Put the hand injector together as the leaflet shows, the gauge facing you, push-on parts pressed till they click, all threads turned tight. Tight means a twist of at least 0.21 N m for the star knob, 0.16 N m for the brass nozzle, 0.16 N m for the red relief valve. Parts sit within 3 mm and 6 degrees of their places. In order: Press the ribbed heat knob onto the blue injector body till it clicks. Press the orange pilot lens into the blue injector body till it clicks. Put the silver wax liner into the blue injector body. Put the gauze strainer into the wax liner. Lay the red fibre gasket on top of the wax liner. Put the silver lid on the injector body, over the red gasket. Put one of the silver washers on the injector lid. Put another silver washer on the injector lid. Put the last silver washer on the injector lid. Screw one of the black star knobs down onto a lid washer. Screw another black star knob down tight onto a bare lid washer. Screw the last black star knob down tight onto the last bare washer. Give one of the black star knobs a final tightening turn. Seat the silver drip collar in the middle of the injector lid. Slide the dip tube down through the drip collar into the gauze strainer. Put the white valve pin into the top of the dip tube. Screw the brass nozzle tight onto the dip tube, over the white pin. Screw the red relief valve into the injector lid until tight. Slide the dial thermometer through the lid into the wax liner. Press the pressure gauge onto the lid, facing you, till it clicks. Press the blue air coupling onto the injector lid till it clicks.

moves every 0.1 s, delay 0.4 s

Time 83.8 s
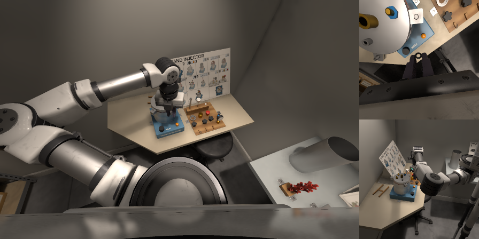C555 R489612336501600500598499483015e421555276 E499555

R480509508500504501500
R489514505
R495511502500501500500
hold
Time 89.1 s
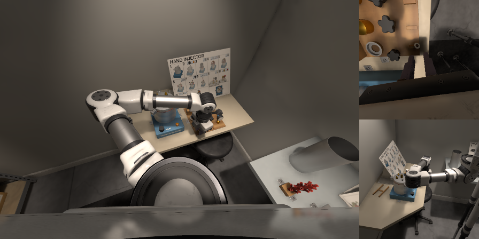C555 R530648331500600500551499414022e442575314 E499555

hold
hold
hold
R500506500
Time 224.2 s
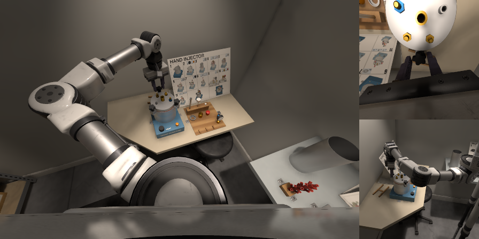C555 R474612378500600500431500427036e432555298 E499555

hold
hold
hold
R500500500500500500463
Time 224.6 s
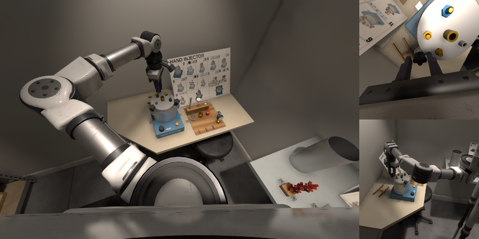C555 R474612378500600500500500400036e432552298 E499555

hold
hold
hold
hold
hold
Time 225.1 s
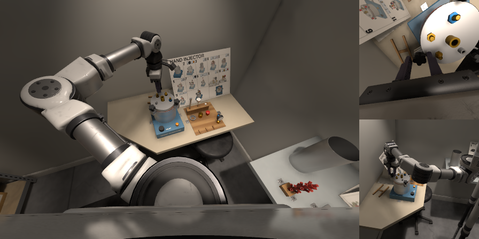C555 R474612378500600500503500400036e432552298 E499555

R500500500500508500500
R500500500500528500500
R500500500500546500500
R500500500500554500500
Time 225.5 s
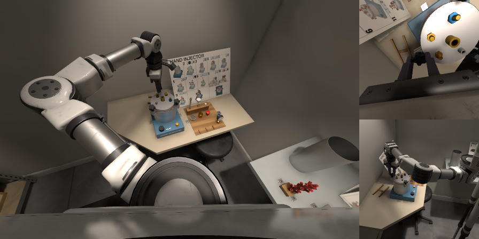C555 R474612378500600500503500400029e432552298 E499555

R500500500500555500500
R500500500500555500500
R500500500500550500500
R500500501500537500500
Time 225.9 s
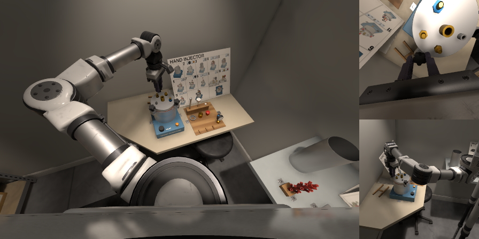C555 R475612378500600500444500417029e432555298 E499555

R501500501500525500500
R501500501501519500500
R500500501500518500500
R500500501500518500500
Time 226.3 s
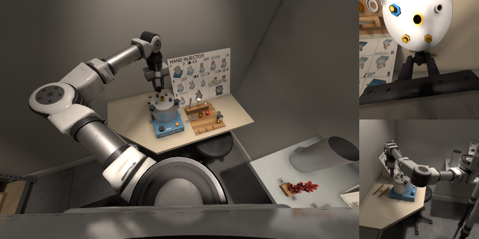C555 R475612378500600500408500461029e431557299 E499555

R501500501501519500500
R501500501501519500500
R501500501500518500500
R501500501500518500500
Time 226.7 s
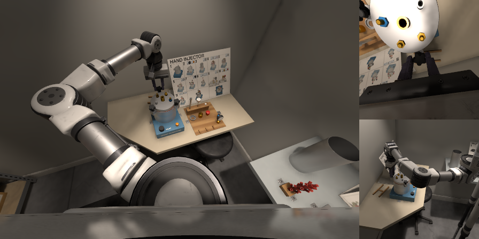C555 R475612378500600500401500486029e431558299 E499555

R501500501501518500500
R501500501501518500500
R501500501500524500500
R501500501500537500500
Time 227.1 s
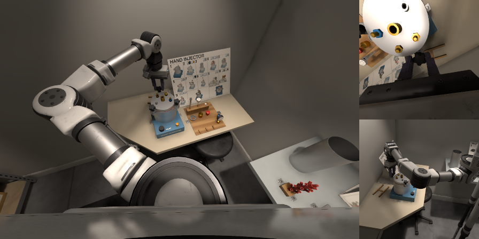C555 R475612377500600500401500516029e431559299 E499555

R501500501500543500500
R501500501500536500500
R501500501500525500500
R501500501500519500500
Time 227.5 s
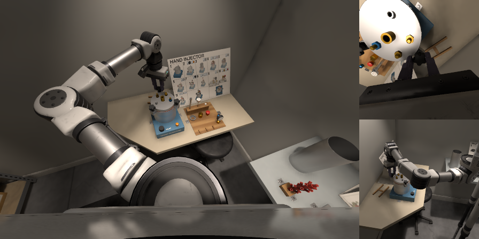C555 R474612377500600500416500554029e431560299 E499555

R501500501500518500500
R501500501500519500500
R501500501500524500500
R501500501500537500500e499508500
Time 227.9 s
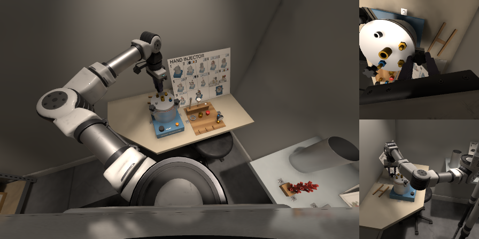C555 R474612377500600500437500578029e431562299 E499555

R501500500500543500500
R501500500500536500500
R501500500500525500500
R501500500500519500500
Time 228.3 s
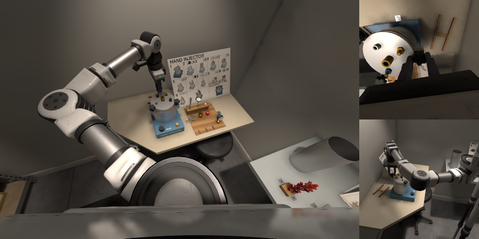C555 R474612377500600500469500595029e431563299 E499555

R501500500500518500500
R501500500500518500500
R501500500500524499500
R501500500500537500500
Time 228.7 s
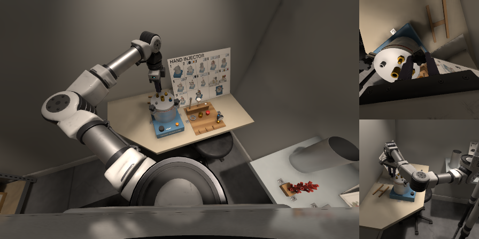C555 R474612377500600500513500599029e430564299 E499555

R501500500500544500500
R501500500500536500500
R501500500500525500500
R501500500500519500500
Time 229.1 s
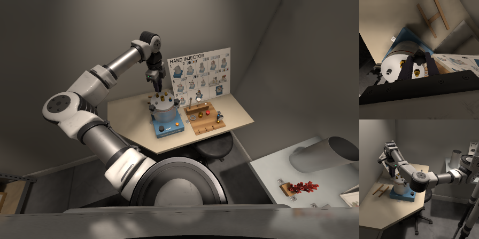C555 R474612377500600500544500590029e430565299 E499555

R501500500500518500500
R501500500500518500500
R501500500500518500500
R501500500500518500500
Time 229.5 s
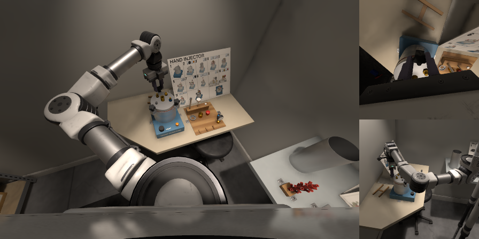C555 R474612378500600500577500564029e430566300 E499555

R501500500500519500500
R501500500500519500500
R501500500500518500500
R500500499500518500500
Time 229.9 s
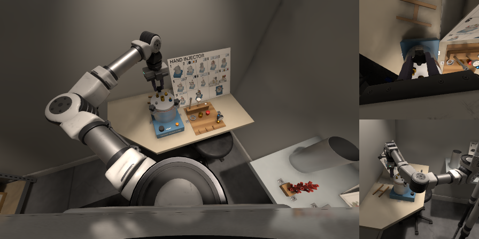C555 R474612378500600500592500540029e431566300 E499555

R500500500500523500500
R500500500499537500500
R500500500500541500500
R500500500500527500500
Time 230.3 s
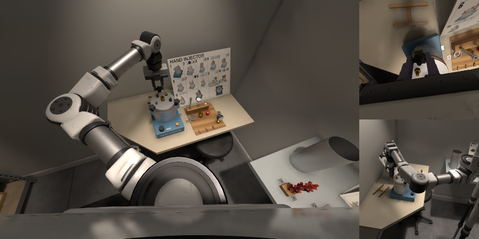C555 R474612378500600500599500514029e430567300 E499555

hold
hold
R500500499500500500510
R500500499500500500507
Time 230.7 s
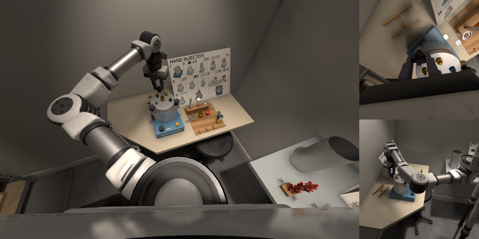C555 R474612378500600500596500472029e430568300 E499555

hold
hold
R500500500500498500500
R500500501500481500500
R500500501500459500500e500500500
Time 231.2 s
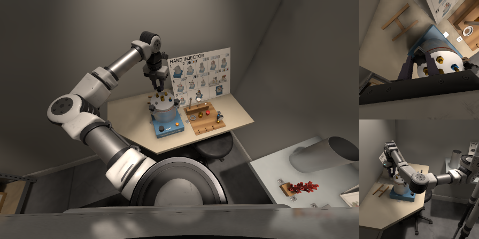C555 R474612378500600500596500471039e430568300 E499555

R500499500500444500500
R500500500500440500500
R500500500500440500500
R500500500500440500500
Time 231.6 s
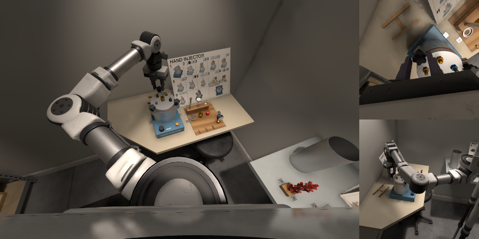C555 R474612378500600500600500498036e431567300 E499555

R500500500500440499500
R501500500500440499500
R500500500500440500500e500497499
R500499500500440500500
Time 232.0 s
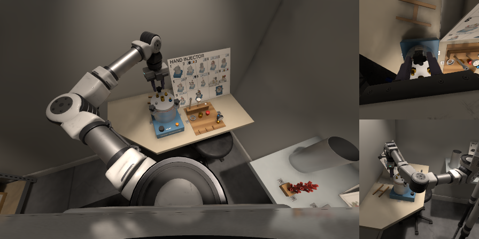C555 R474612378500600500569500572036e431566300 E499555

R500500500500440500500
R500499500500440500500
R500500500500440500500
R500500500500440500500
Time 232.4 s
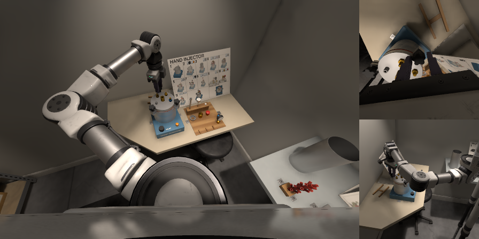C555 R474612378500600500503500600036e431564300 E499555

R500500500500440500500e500496499
R500500500500440500500
R501500500500440500500
R500500500500440500500
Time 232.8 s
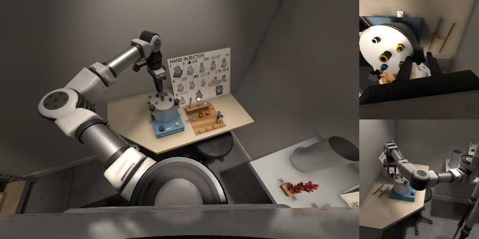C555 R474612378500600500421500561036e431561299 E499555

R500500500500440500500
R500500500500440500500
R501500500500440500500
R500500500500440501500e502493500
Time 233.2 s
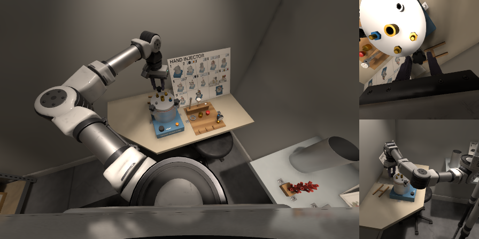C555 R474612378500600500402500482036e431558299 E499555

R500500500500440501500
R500500500500442500500
R500500500500459500500
R500500500500481500500
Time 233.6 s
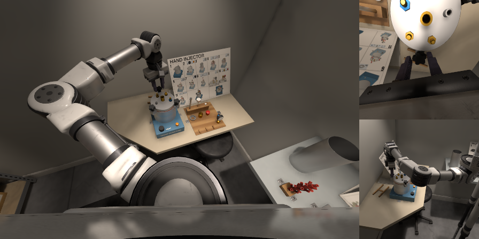C555 R474612378500600500448500415036e432555298 E499555

hold
hold
R500500500500500500463
hold
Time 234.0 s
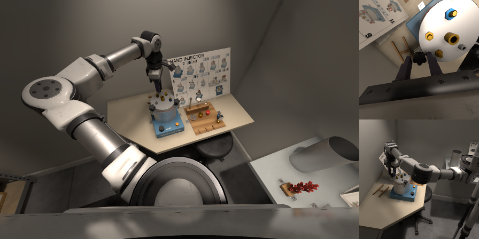C555 R474612378500600500503500400036e432552298 E499555

hold
hold
hold
hold
R500500500500502500500
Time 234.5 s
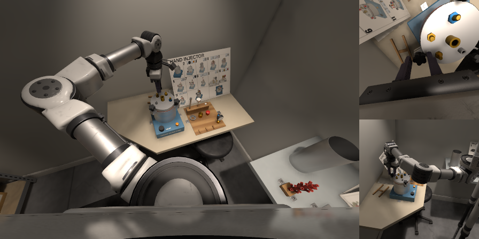C555 R474612378500600500503500400030e432552298 E499555

R500500500500518500500
R500500500500538500500
R501500500500551500500
R501500500500555500500
R501500500500556500500
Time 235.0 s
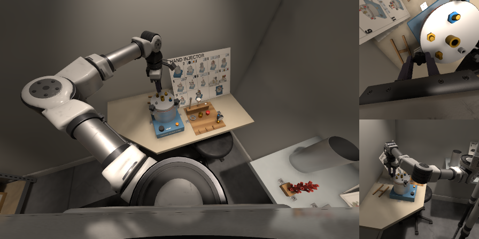C555 R474612378500600500495500400029e432552298 E499555

R501500500500556500500
R501500500500555500500
R501499500500555500500
R501499500500556500500
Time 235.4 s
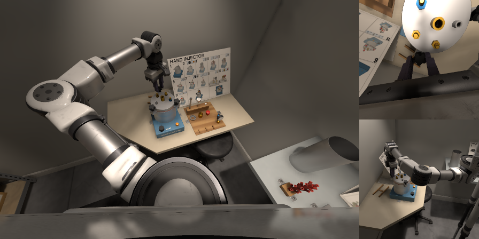C555 R475612378500600500429500430029e432556298 E499555

R501499500500556500500
R501499500500556500500
R501499500500555500500
R501499500500555500500
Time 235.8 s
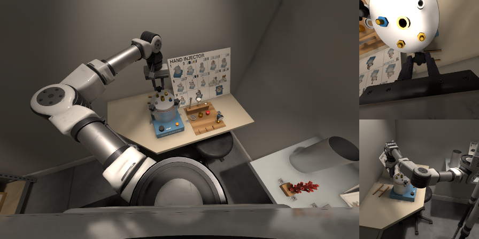C555 R475612377500600500400500499029e431559298 E499555

R501499500500555500500e500510503
R501499500500545500500
R501499500500531500500
R501499500500521500500
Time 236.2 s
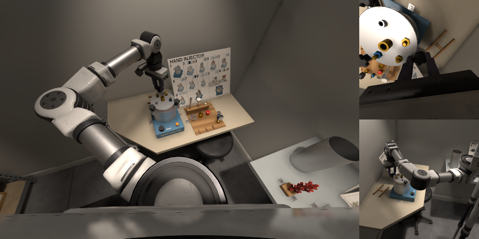C555 R474612377500600500428500569029e430561299 E499555

R502499500500518500500
R502499500500518500500
R501499500500520500500
R501499500500530500500
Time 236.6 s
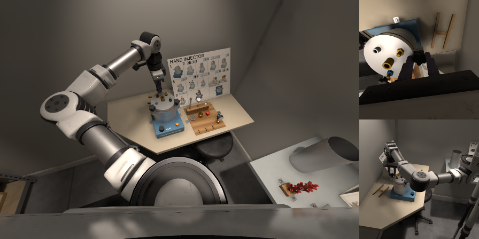C555 R474612377500600500472500596029e430564299 E499555

R501499500500543500500
R501499500500541500500
R501499500500530500500
R501499500500521500500
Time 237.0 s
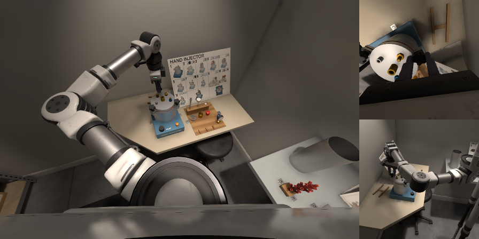C555 R474612377500600500507500600029e430565299 E499555

R501499500500519500500
R501499499500519500500
R500500500500494500500
hold
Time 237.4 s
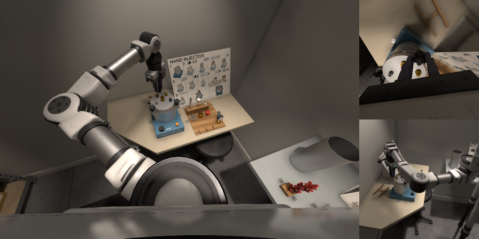C555 R474612377500600500544500590029e430566299 E499555

hold
hold
hold
R500500500500505500500
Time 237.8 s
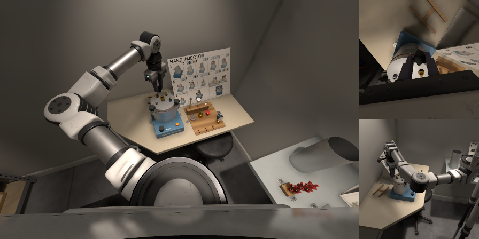C555 R474612378500600500545500589029e430566300 E499555

R500500500500511500500
R500500500500514500500
R500500500500515500500
R500500500500515500500
R500500500500515500500
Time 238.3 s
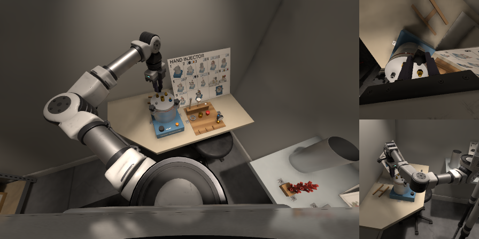C555 R474612378500600500551500586029e430566299 E499555

R500500500500514500500
R500500500500514500500
R500500500500509500500
hold
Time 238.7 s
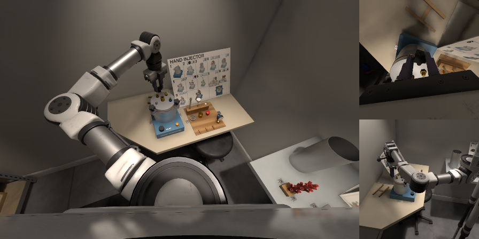C555 R474612378500600500565500576029e430566300 E499555

hold
R500500500500506500500
R500500500500512500500
R500500500500515500500
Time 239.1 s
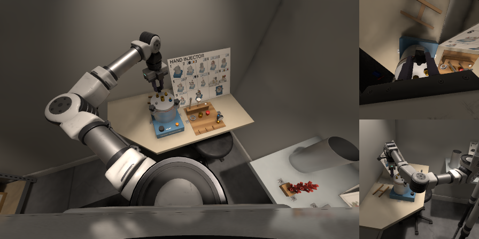C555 R474612378500600500576500565029e430566300 E499555

R500500500500514500500
R500500500500509500500
hold
hold
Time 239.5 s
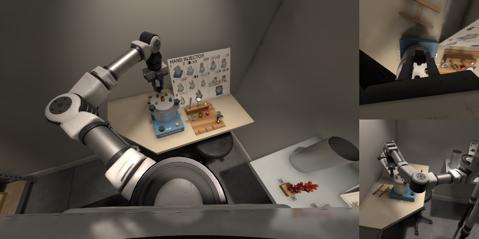C555 R474612378500600500583500555029e430567300 E499555

R500500500500505500500
R500500500500509500500
R500500500500508500500
hold
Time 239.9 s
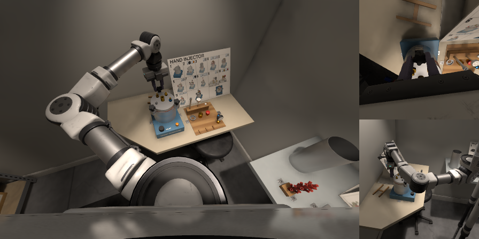C555 R474612378500600500587500549029e430567300 E499555

hold
R500500500500501500513
hold
hold
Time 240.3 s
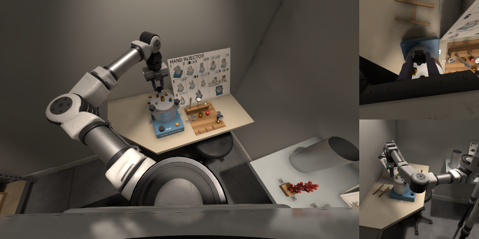C555 R474612378500600500591500542029e430567300 E499555

hold
R500498500
R501489499
R502481498500499500500
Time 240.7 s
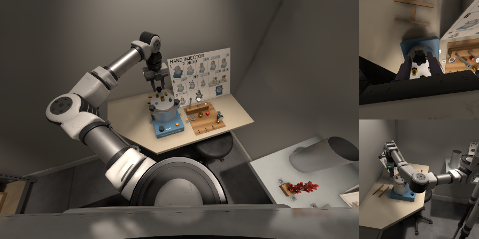C555 R474612378500600500591500542042e430567300 E499555

R507479493500495500500e501483498
R514485487500492500500e500477494
R522490479500487500500e500479494
R528494473500483500500
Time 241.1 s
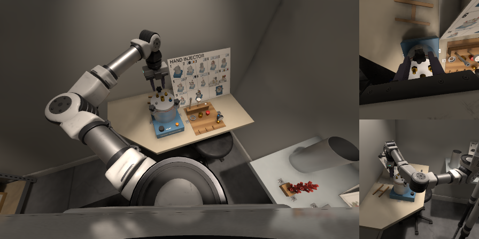C555 R474608377500600500591500542042e431565300 E499555

R532497471500481500500
R532500470500481500500
R531503471500482500500
R529506473500483500500
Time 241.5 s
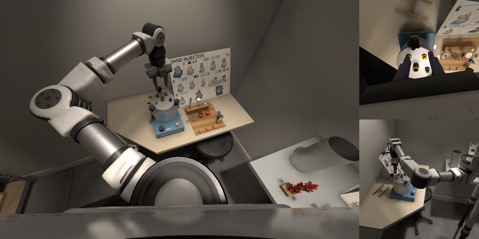C555 R484603369500600500580500559042e430557297 E499555

R522510479499487500500
R515513486499491499500
R508517493
R503518497500498500500
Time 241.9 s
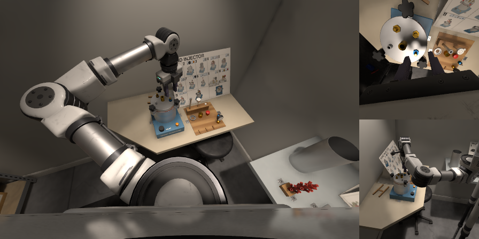C555 R497605357499600501563500577042e430554296 E499555

R500512500
R500504500500500500500
R500500500
hold
